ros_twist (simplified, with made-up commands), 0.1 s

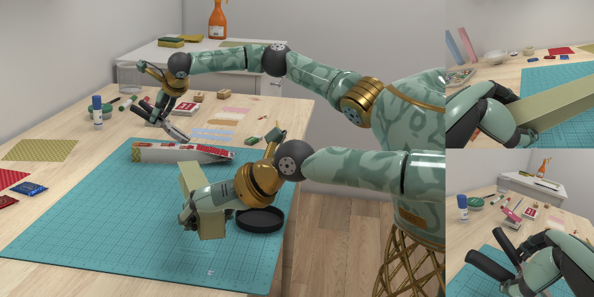R 310 -650 96, 35 -32 -88, -73 -68 -5, 43, tips 12 10 104, 18 68 105, 4 65 105. L 477 -106 105, -20 -54 -82, -94 34 0, 34, tips 13 -14 104, 17 -61 105, 3 -61 105. Camera 862 565 517, -49 -80 -36, -86 52 2

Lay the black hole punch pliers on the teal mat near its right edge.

right_twist: {linear: {x: 0.006, y: -0.006, z: -0.076}, angular: {x: 0.00, y: 0.00, z: 0.00}}
right_gripper: {position: 0.029}
right_thumb: {thumb_x: 0.000, thumb_y: 0.000, thumb_z: 0.000}
right_index: {index_x: 0.000, index_y: 0.000, index_z: 0.000}
right_middle: {middle_x: 0.000, middle_y: 0.000, middle_z: 0.000}
left_twist: {linear: {x: 0.000, y: 0.000, z: 0.000}, angular: {x: 0.00, y: 0.00, z: 0.00}}
left_gripper: {position: 0.019}
left_thumb: {thumb_x: 0.000, thumb_y: 0.000, thumb_z: 0.000}
left_index: {index_x: 0.000, index_y: 0.000, index_z: 0.000}
left_middle: {middle_x: 0.000, middle_y: 0.000, middle_z: 0.000}
